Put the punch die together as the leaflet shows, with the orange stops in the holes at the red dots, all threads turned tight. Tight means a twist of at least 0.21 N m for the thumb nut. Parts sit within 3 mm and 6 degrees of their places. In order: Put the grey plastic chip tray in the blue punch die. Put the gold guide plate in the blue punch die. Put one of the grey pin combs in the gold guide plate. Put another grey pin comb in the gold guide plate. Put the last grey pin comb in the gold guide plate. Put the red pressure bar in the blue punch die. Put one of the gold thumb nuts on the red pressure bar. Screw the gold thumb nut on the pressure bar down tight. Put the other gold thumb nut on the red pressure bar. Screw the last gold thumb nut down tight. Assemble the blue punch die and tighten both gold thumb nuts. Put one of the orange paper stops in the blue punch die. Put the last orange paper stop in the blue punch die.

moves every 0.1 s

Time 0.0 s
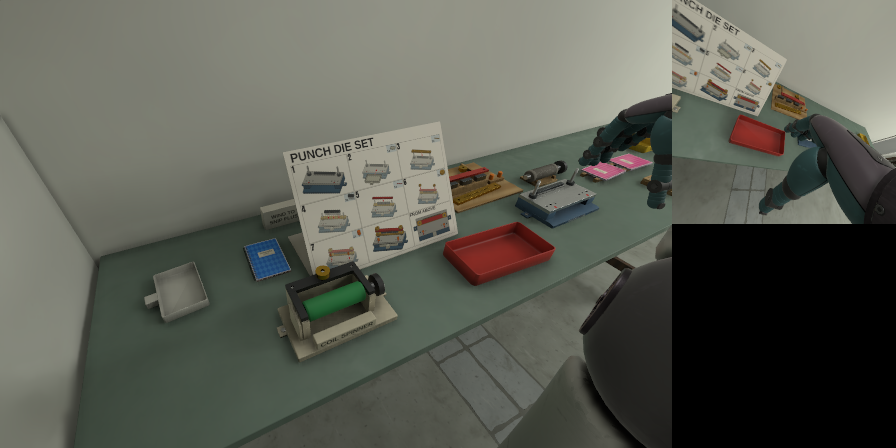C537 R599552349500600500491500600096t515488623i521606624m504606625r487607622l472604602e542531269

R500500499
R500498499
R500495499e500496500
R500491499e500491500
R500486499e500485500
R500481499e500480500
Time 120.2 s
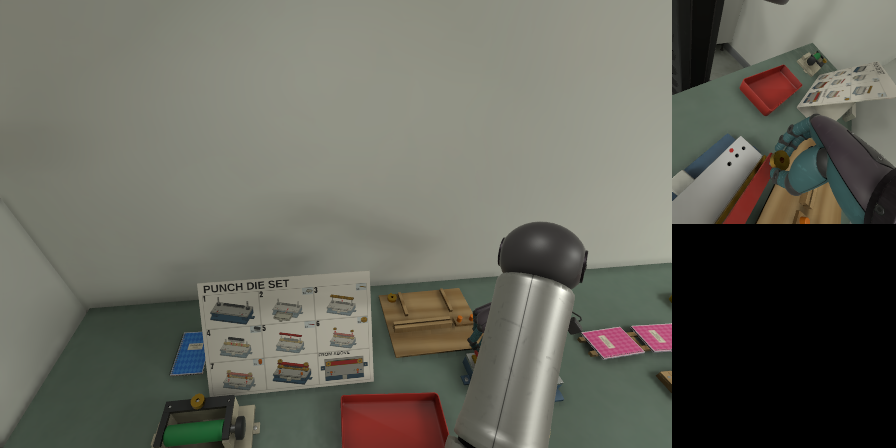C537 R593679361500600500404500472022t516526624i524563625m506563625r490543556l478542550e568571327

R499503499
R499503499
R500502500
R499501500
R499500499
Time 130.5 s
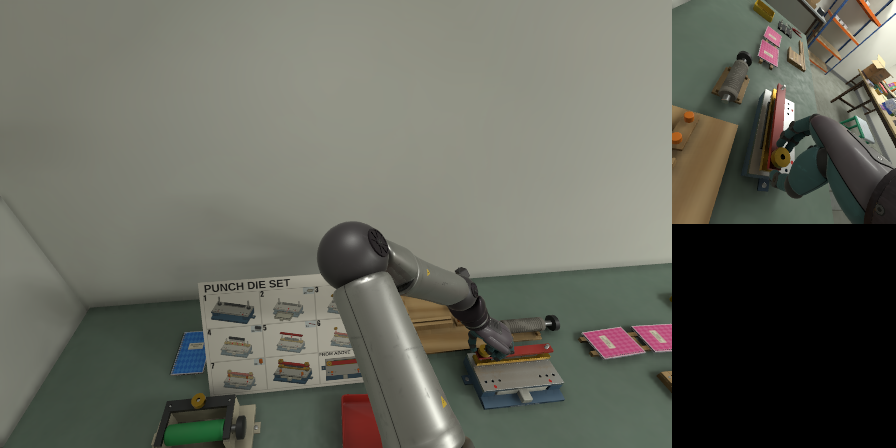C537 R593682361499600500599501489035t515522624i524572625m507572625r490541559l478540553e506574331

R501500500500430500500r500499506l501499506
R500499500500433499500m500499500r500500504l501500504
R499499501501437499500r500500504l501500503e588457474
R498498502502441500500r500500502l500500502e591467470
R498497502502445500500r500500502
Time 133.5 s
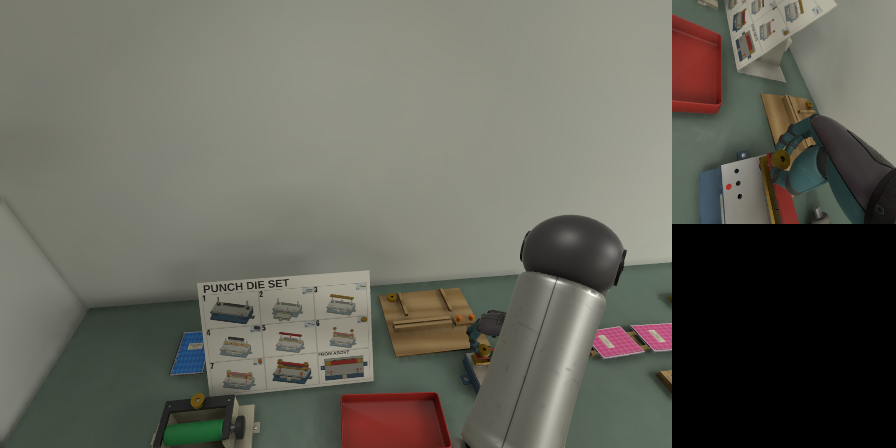C537 R593682361500600500426500567021t516527624i524563625m506564625r490540559l479540554e569563320

R499498501500568500500t501517495i498492498r500501497l500501498
R499498501501566500500t501520494m500493497l500501498
R499499501501561500500t501521494i498492498e484477482
R499499500500556499500r500501499l500501499e477483492
R499499499500551500500e465490504
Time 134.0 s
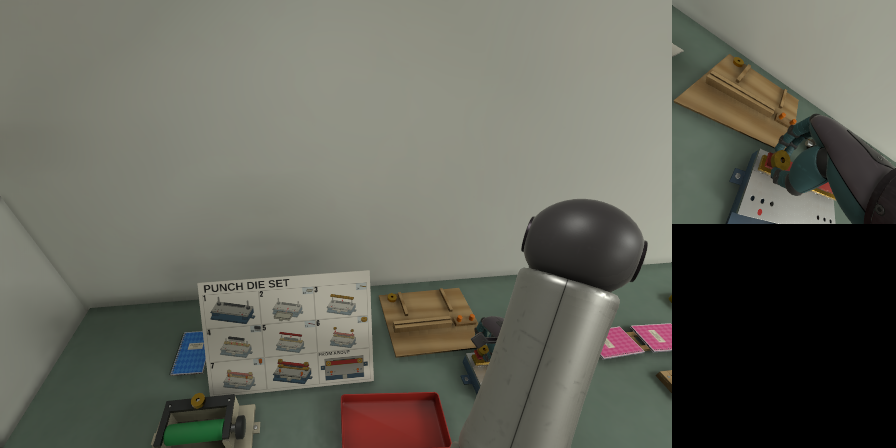C537 R593682362500600500512500599021t514527624i523562625m506564625r490542557l478542551e562552312

R499499499500549500500
R499499500500549499500m499492497r499501499
R499499500499551499500
R499500500499555499500
R499500499500559499500
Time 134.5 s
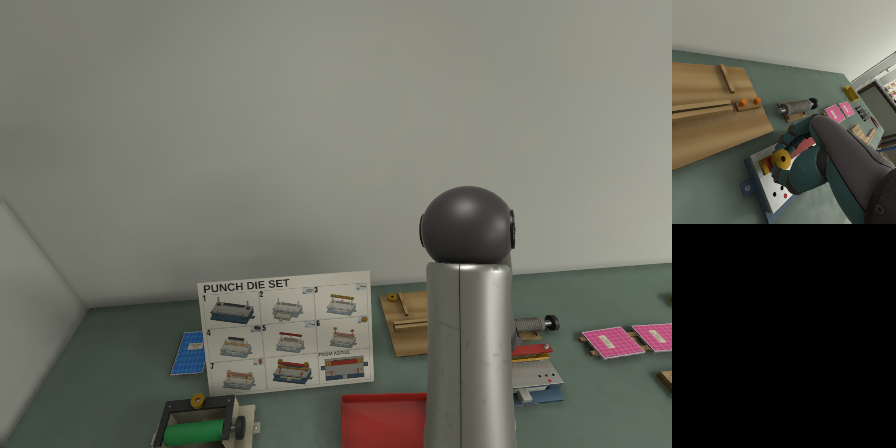C537 R593682361499600500580501560021t514528624i524563626m506565625r490543556l478542551e536554321

R499500499500563499500e404546528
R499499500500566499500
R499499500499567499500t502517494i499489496m500490496
R499500500499568499500e465556524
R498500500499568499500
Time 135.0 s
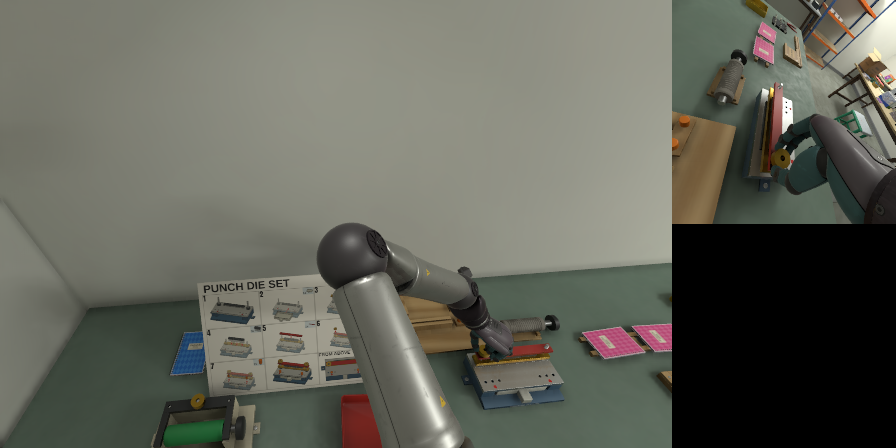C537 R593682361499600501593501463020t516529624i525564625m506565625r490543556l478542551e505575332

R498499500499557499500t500510497i498494498m500494498
Rt500501500i499500500m500499500
R499499500499501500500t499498500i499502500m500502500
R499499500499468501500t499496500i500503500m499504500
R499500500499446500500t499494500i500507500m499506500r500499502l500499501
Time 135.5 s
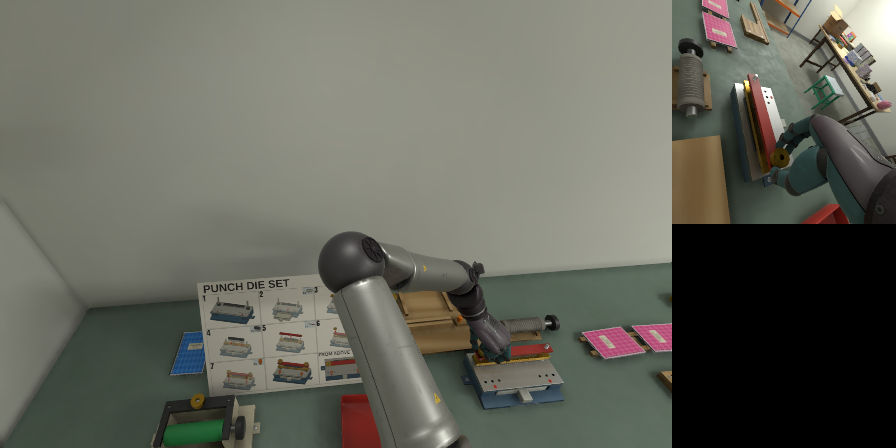C537 R593682360500600500585501447027t516526624i524568626m506568625r490543556l478542551e505582336

R500499501500434500500t499494500i499507500m500505500r500499504l501498503
R501500501500430500500t499497501l501498506
R501499501500429499500i499501500r500499506l500499504
R501499501500431499500i500499500
R500498502501436499500i500498500r500499505l500500502e587456475
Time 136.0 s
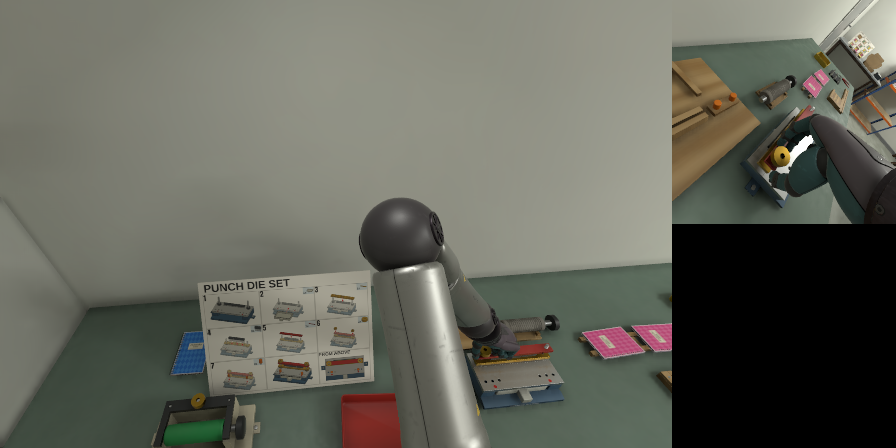C537 R593682360499600498590502544036t515522625i524573626m506572625r490541563l478540556e520561326

R499498503502440500500r500500502
R498497503502444500500r500500502
R499497503502447500500l501500502e581485466
R500497503502450500500
R500498502502451500500
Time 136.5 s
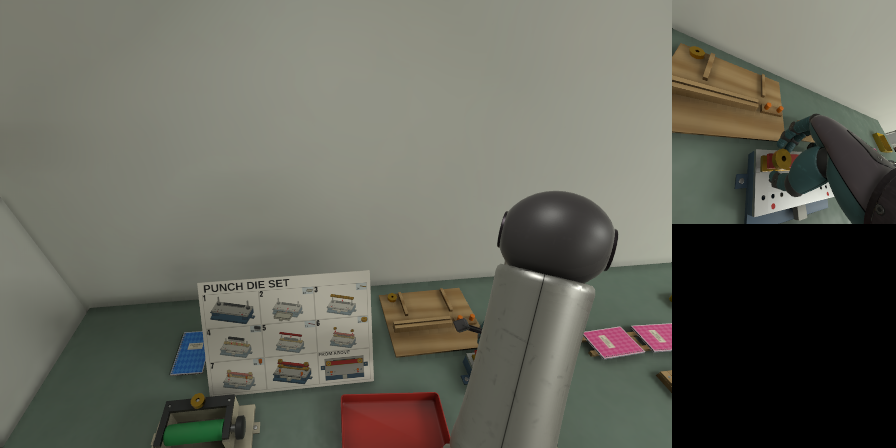C537 R592682361500600499531501595035t515522625i523572626m506572625r490540566l479540559e555550313

R500498502502452500500l500499501e543505484
R500498501501451500500e525511500
R499499500500445500500
R499500497500438501500
R500500496500433501500t500501499
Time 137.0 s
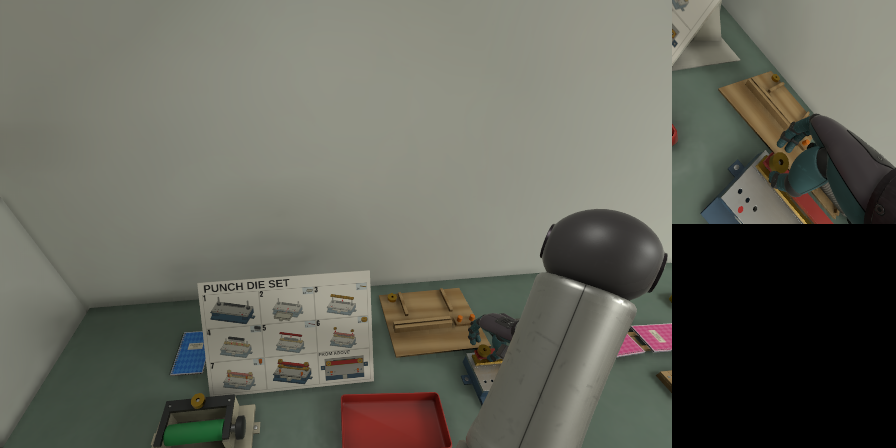C537 R592682362501600501452500587036t515521625i523572626m506572625r490540566l478539560e569555312

R501500496499431501500
R501500497499431500500
R501500497499431500500t500505500i500494500m500495500
R500500497500431500500t500504500
R501500498500435500500t500504500i500494500m500495500e491528528
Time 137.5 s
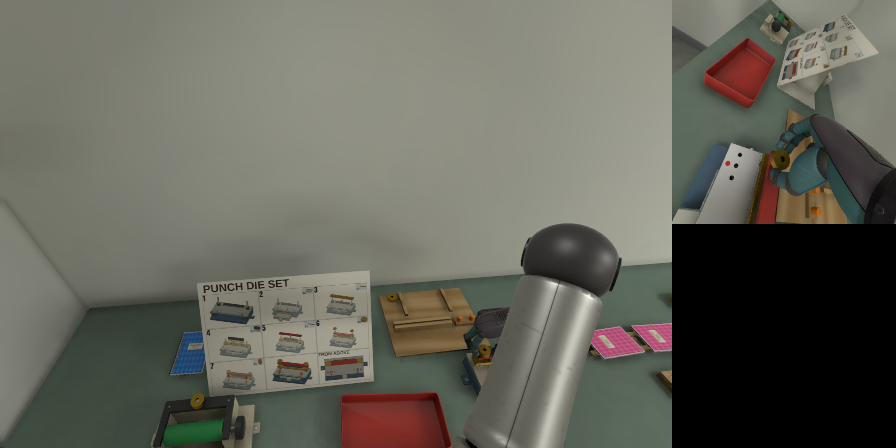C537 R593682361501600500400501502027t515525624i524567626m506568625r490540566l478539560e572568322

R500499499500454501500t500504500i500494500m500495500
Rt500499500i500494500m500495500
Ri500499499m500495500
Rt500504499i500496498m500499499
Rt501513497i499493498m500497498r500500498l501501498
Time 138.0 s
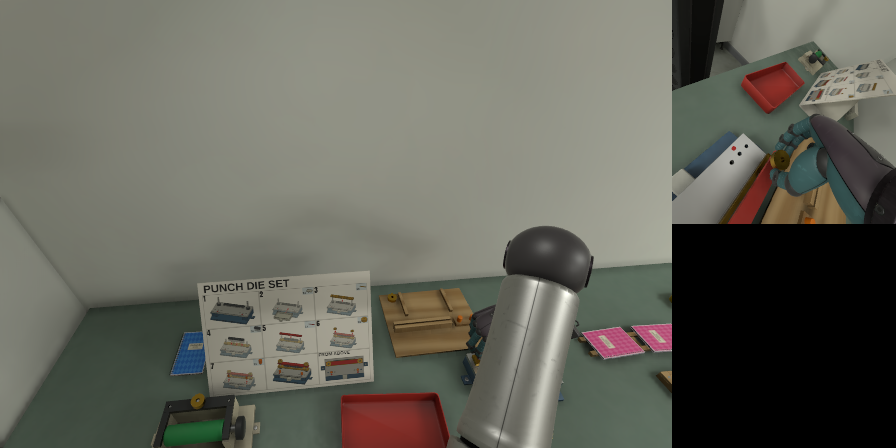C537 R593682361500600500404500472024t515525624i524564625m506564625r490540566l478539560e570573327

R500500499500504500500t501519495i499489497m500493496r500500497
R500499499500523500500t501514497i498491498l501501497
R499499499500545499500m500493498r500500497
R499499500500561500500r500500497l501500498
R499499500500567500500t503515496i499491497l500500498
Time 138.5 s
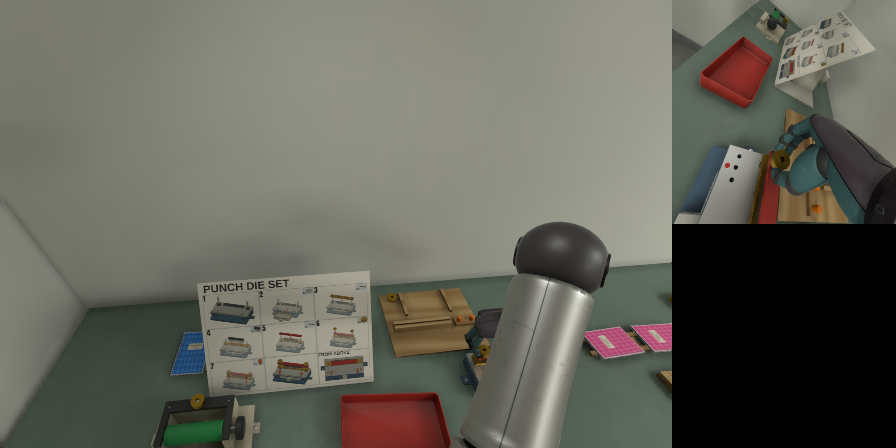C537 R593682361500600500403500526022t514526624i524563626m506563625r490540561l479540556e571569324

R499499500501569500500t503514497m500495498r500500497l500500498
R499499500501569500500l500500498e489469476
R499499500501569500500t502517496m499494498r500501497l500501498
R499499500500567500500t503519494i498491497m499494497r500501497l500501498
R499499500500562500500t503522494i498490497m499493497l500501498e483477482
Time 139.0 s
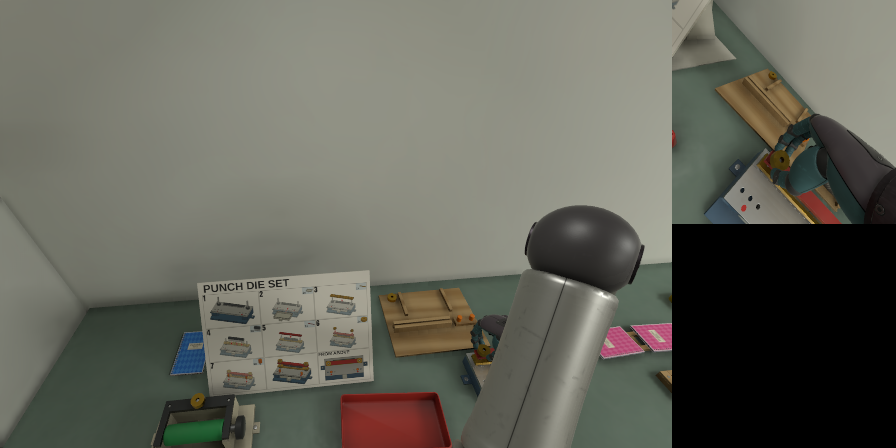C537 R593682362500600500475500597021t515526624i524562625m506562625r490541558l478541553e566556315

R498499500500556500500r500501498l500501498
R498499499500552500500e468489502
R498499499500550500500r500501499
R498500500500549499500
R498500500500550499500
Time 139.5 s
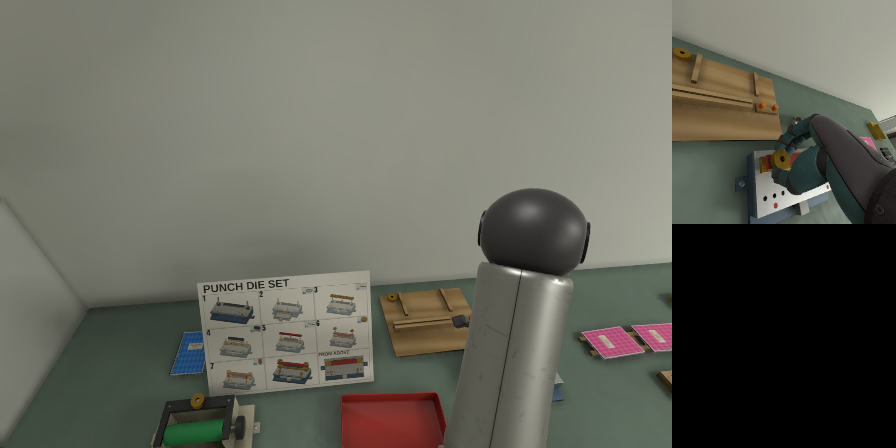C537 R593682361499600500552501585021t514528624i524563626m505563625r490542556l478542551e551551316

R498500500499553499500
R498500500499557499500t505519494i498488496r500501500
R498500500499562499500
R498500501500565499500e411555526
R498500502500567499500t502518494i497486495e433559524
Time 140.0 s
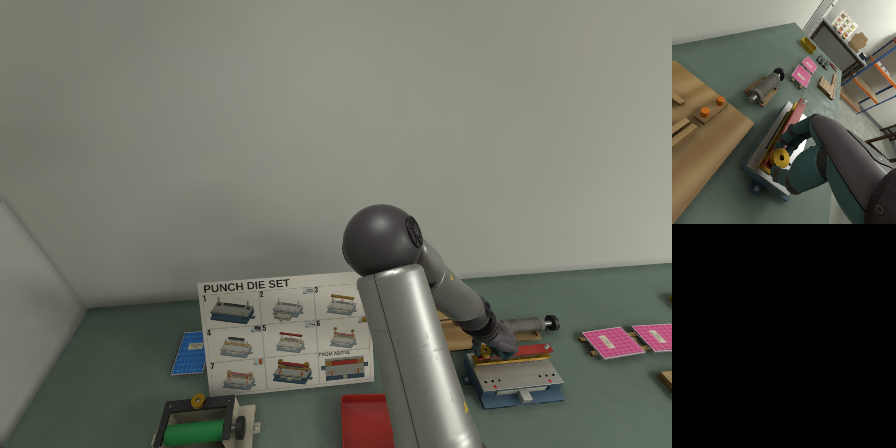C537 R593682360498600500600502509020t516529624i525565626m506564625r490543556l478542551e514564327

R498500502500568498500
R498500502499568499500
R498500502499560499500t501512497i498491498m500495498
R498499501499538500500t501503500i500498500m500499500
R499499501499508500500t501498500i500501500m500501500
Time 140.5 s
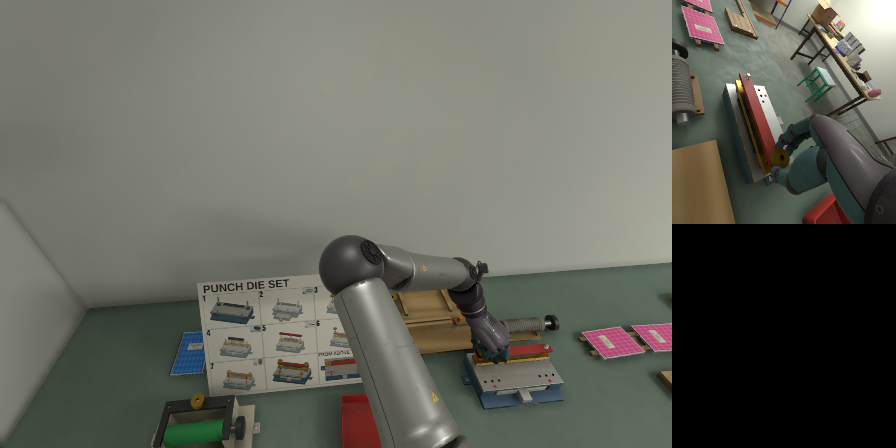C537 R593682361501600500573500431022t516528624i525566626m505565625r490543556l478542551e505585337

R499500500499474501500t501496500i500503500m500503500
R500500500500449501500t500493499i500507499m500506499r500500501l500500501
R500500500500436500500t499495500i499507499m500507500r500499502l501498503
R500499500500431500500m501505500r500498506l500499503
R500499500500430499500i499501500r500499504l501498505
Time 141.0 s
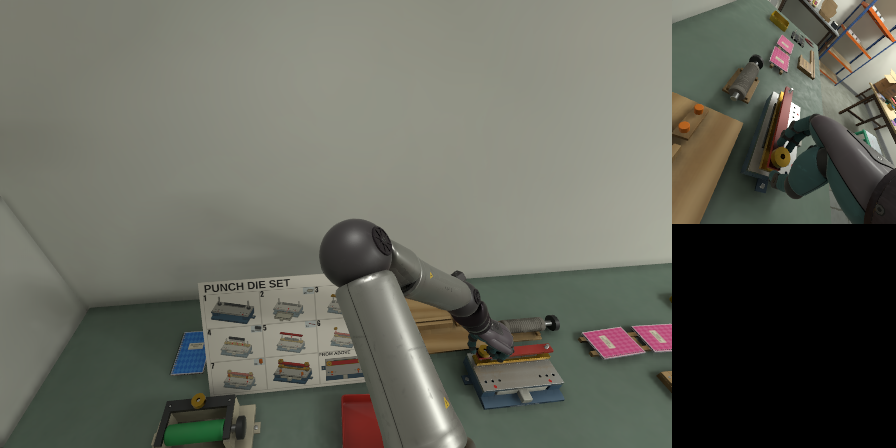C537 R593682361499600499600501501036t516521624i524574625m506572625r490541560l478540554e507572331

R501499501500431499500i499499500
R500498501501435499500r500498503l500500503e588451474
R499498502502439500500i500499500r500498504l500500502
R498497502502443500500l500500502e591473468
R499496503502447500500
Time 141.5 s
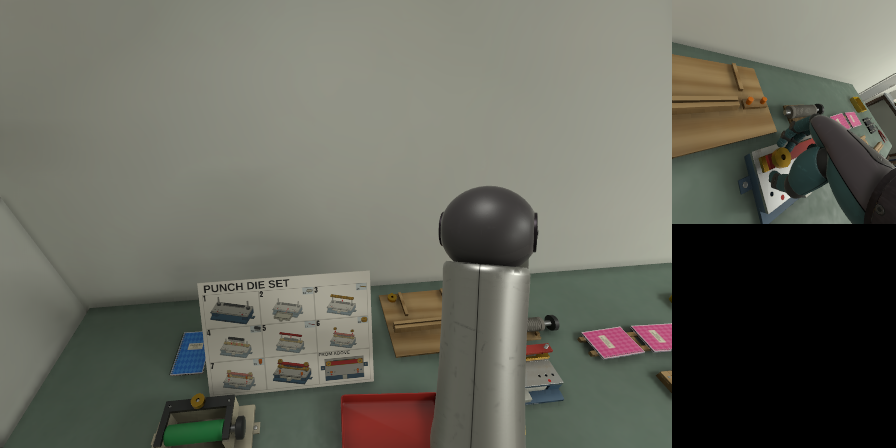C537 R593683361500600498560501580036t515521624i524572625m506572625r490539565l478539558e541553320

R499496502502449500500r500501501e574491466
R499497502502451501500r500501501l501500501e565498468
R499497501502452501500e548504479
R499498501501452500500e529509495
R499498499501446500500
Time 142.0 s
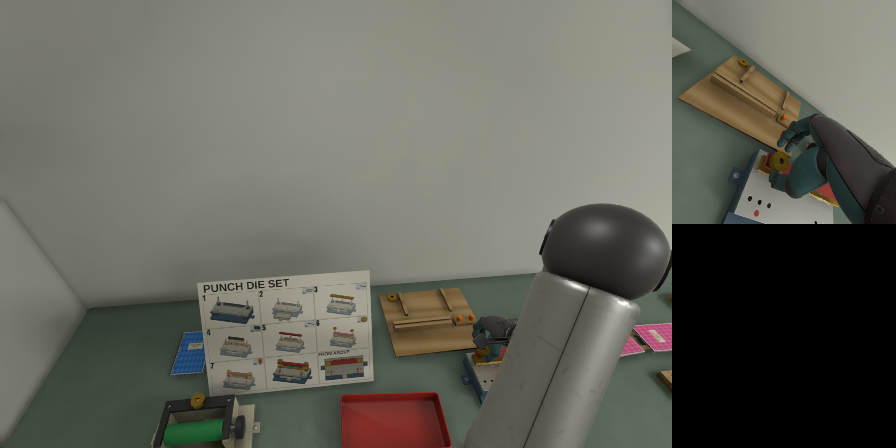C537 R593682362501600500499500600036t515521624i524572625m506572625r490540566l479539559e566552309

R499500498500439500500
R500500496499434501500
R500500496499432501500
R500500496499431501500
R500499497500431500500t500503500i500497500m500497500
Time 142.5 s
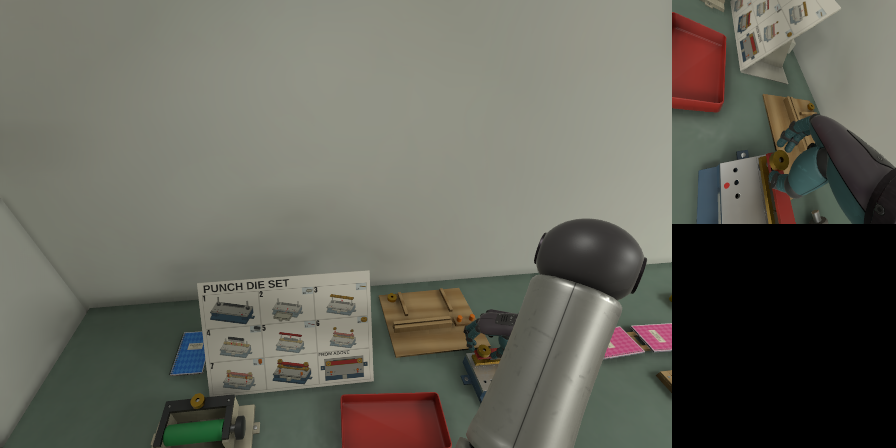C537 R592682361500600500411500546036t515521624i524572625m506572625r490540566l479539559e572562317

R501499497500431500500t500505500i500495500m500496500
R501499497500433500500m500496500
R500499498499450501500t499504500i500495500m500496500e488522524
R499499499499472501500t499504500i500495500m500496500
Rm500499500
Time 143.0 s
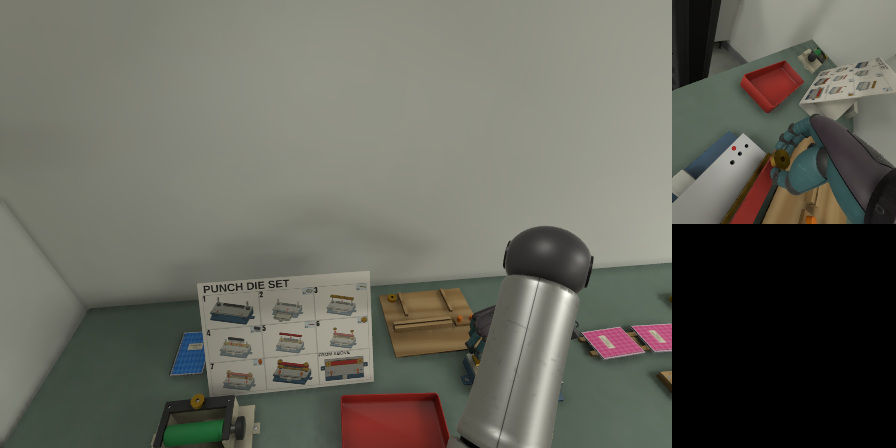C537 R593682360500600500404500473024t515527624i524566626m506567625r490540566l479539559e570573327

R500499499500498500500t500502500i499499500
Rt501510498i499496499m500496499r500500498l500500499
R499499500500502500500t502517495i499493498m500492497r500500497l500500497
R499499500500519500500t501513496i499494498m500493498
R498499499500542500500t501514496i499492498m499492498r500500497
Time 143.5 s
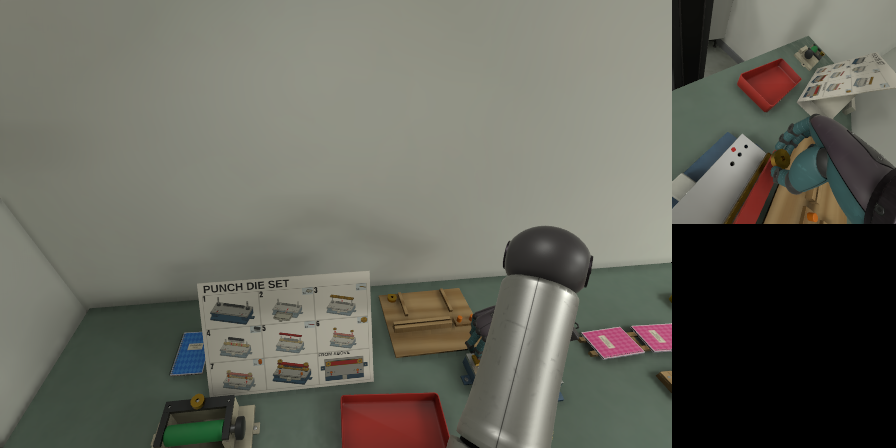C537 R593683361500600499401500484022t515528624i524565625m507566625r491540563l479540557e570573327

R498499499501559500500r500500497l501500498
R498499500501567500500t501515496l501501498
R499499500500568500500t501518495i498492498m500493497r500500497l500500498e496470476
R499499501500569500500t502520494i498491497m500492497l500500498
R499499501500568500500i498490497r499500497l500500498
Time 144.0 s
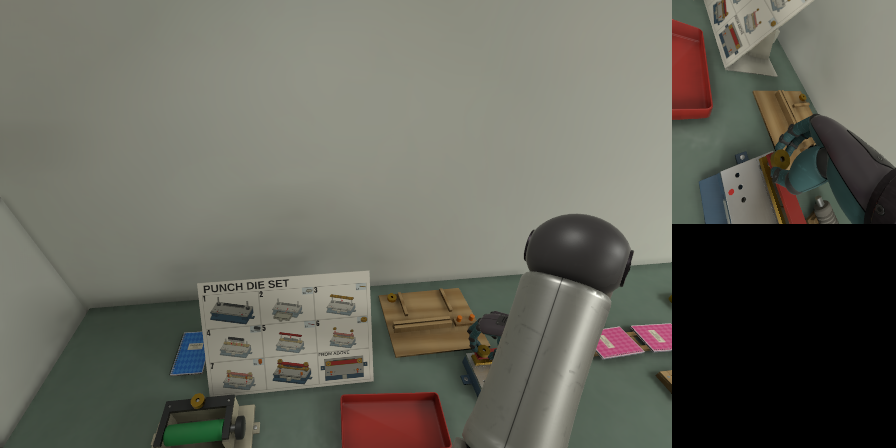C537 R593683361500600500434500576021t515528624i524564625m506564625r491540559l479540554e569562319

R499499501501568500500l500501498
R499499501501563499500r500501498l500501498e483476481
R498499500500558499500t501521493i498492497
R498499500500553500500e470487499
R498499500500550500500r499501499l500501499
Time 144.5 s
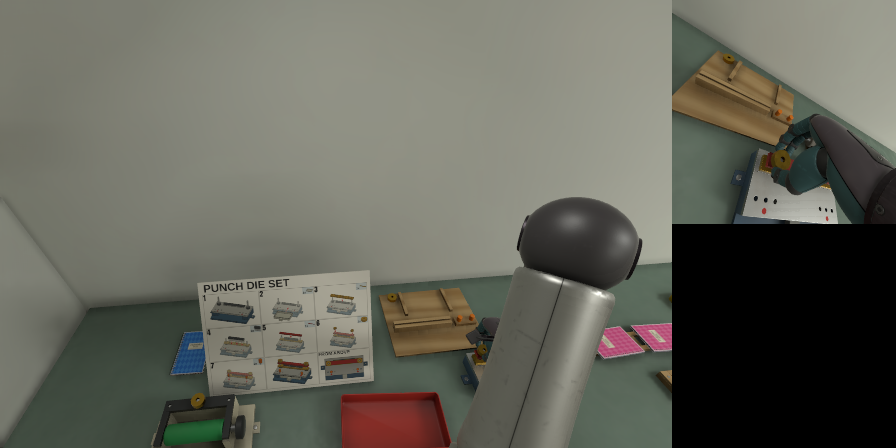C537 R593682361499600500521500598021t514528624i523564625m505564625r491541557l479541552e561552312

R498499500500549500500
R499499500499550499500
R499499500499553499500t503520494i499490498r500502499
R499500500499557499500
R499499500500561499500
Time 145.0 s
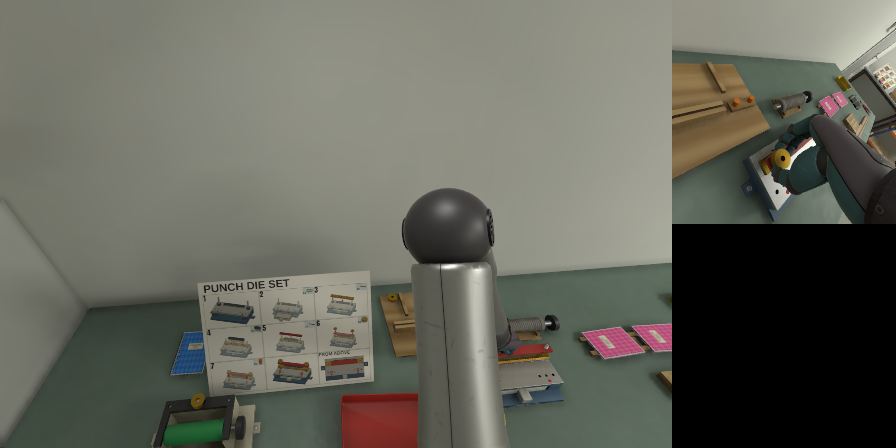C537 R593682361499600499586501551020t515529624i525565626m506565625r490543556l478542551e532555323

R499499500500565499500e408553526
R498499501500567499500
R499499501499568499500e454558523
R499500501499568499500t501518494i497489496m500491496
R499500500499564499500t501514496i498491497m500493497
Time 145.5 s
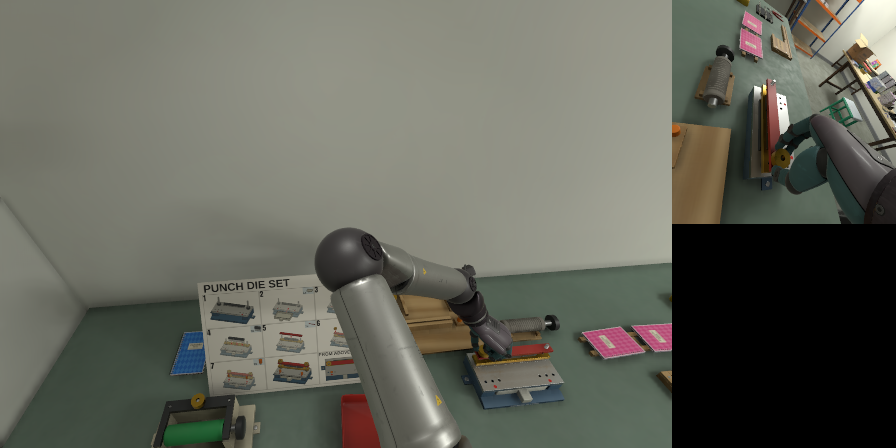C537 R593682361500600501588500452020t515530624i524565626m505565625r490543556l478542551e504578333

R498500500499543500500t501505499i499497499m500497499
R498499499499515501500t500499500i500501500m500501500
R499499499500481501500t500497500i500503500m500503500
R499500499500454501500t500494500i500504500m500504500
R500500499500438500500t500492500i499506500m500506500r500498504l500498504
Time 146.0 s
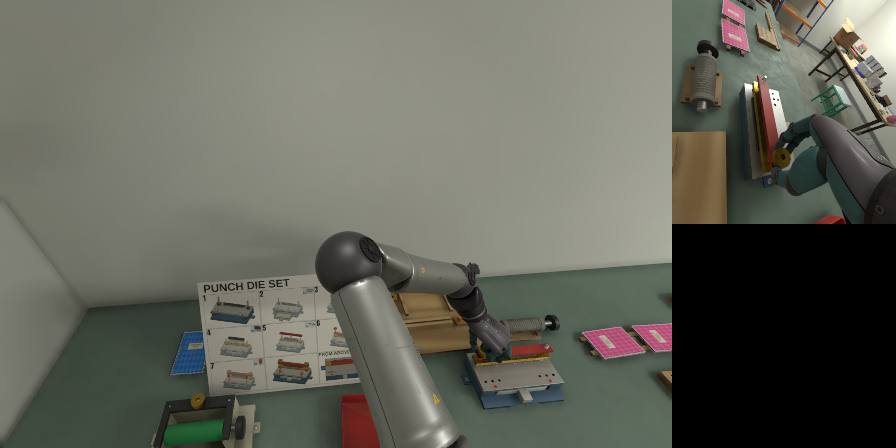C537 R593682361499600500591501458029t515525624i525569626m505570625r490543556l478542551e504581335

R500499499500432500500t500495501m501505500l500499503
R500499498500430500500i499502500m501502500r500498507l501498506
R500499498500431500500m501499500l500500503
R500499499501435499500r500500504l500500503
R499499500501439499500i500499500r500500502l500500502e591461472
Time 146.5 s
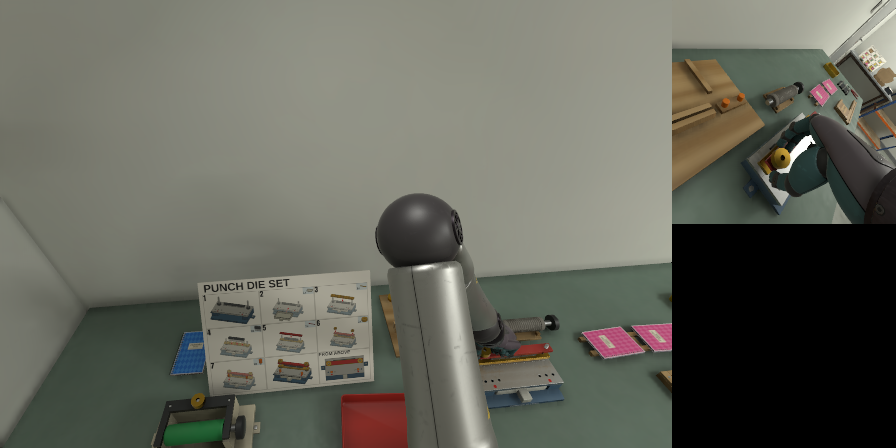C537 R593683361500600498584501554035t515522625i523573626m506571625r490541563l478540557e525559325

R498498501502443500500r500500502
R497497501502447501500t500500499r500500502e585481466
R498497500502449501500l501500501
R498497500501451501500
R499497500501453500500e553502476
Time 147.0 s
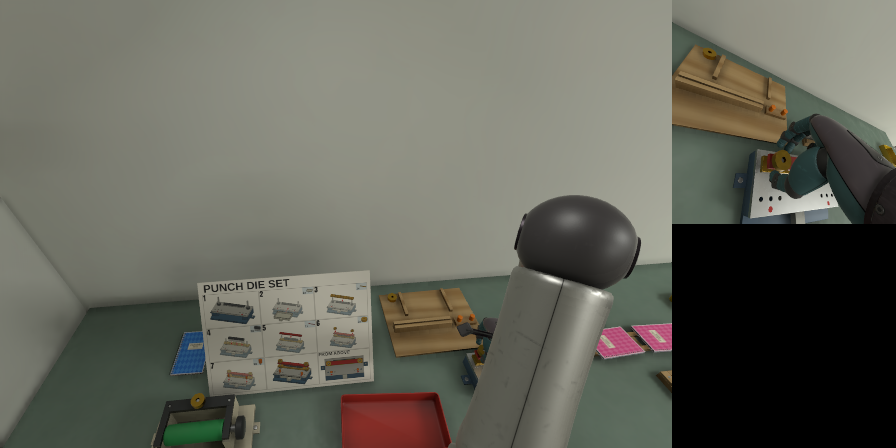C537 R593683361500600499522501598035t515522624i523572626m507572625r490541566l479540559e560551312

R500497500502454500500l500499501e530507493
R499499499501450501500
R498500497500443501500
R499500496499436501500
R500500496499433500500
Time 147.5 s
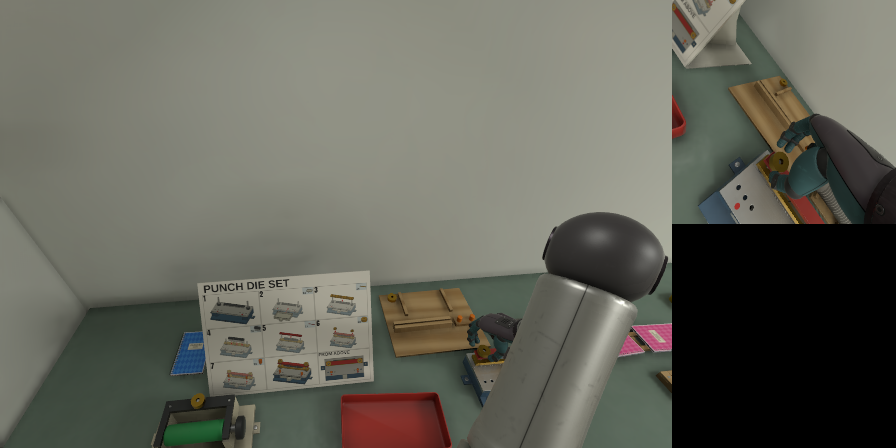C537 R592682362500600500442500582036t515521624i523572626m507572625r490541566l479539560e570557313

R501500496499432500500
R500500497500432501500
R500499497500431501500t500504501i500494500m500495500
R500499498500431500500
R500499499500444500500t500504500i500493500m500495500e487524526
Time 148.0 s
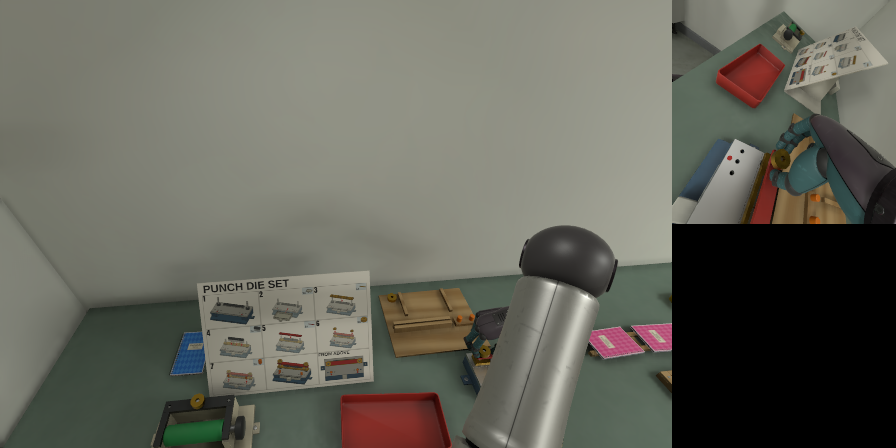C537 R593683361500600500400500491028t515524625i524567626m506568625r490541566l479539560e573570323

R499499499499467500500t500506500i500493500m500495500
Rt500506500i500498500m500500499
R500499499500497500500t500502500i500500499m500501500
Rt501507498i499494498m500496498l500500499
Rt502514495i499490497m499491497r500500497l501500497
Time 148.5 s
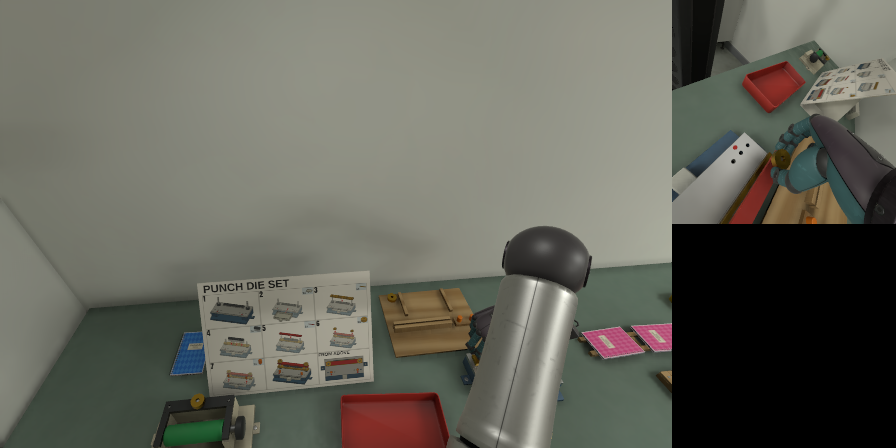C537 R593683361500600500404500472022t515528625i524564626m507566625r490541566l478539559e570573328

R499499500500512500500t502519494i498487497m499488496
R499499500500535500500r500500497
R499499500500555500500t501519494r500500497l501501497
R499499500501565500500
R499499501501568500500m500491497r500500497e497470475
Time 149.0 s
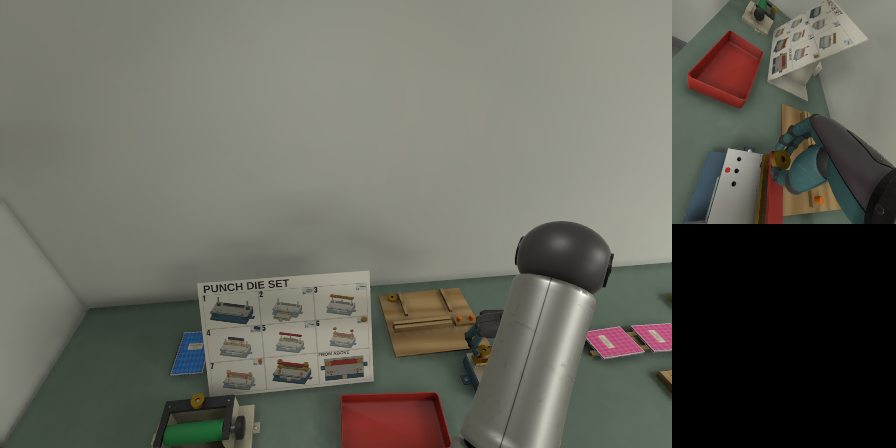C537 R593683361500600500407500536020t515528624i524563626m506564625r490541561l479540555e571568323

R499499501501568500500r500500497l500500498
R499498501500569500500
R499498501500569500500m500492497r500501497l500500498
R499498501501565500500
R500498500501559499500e485479484
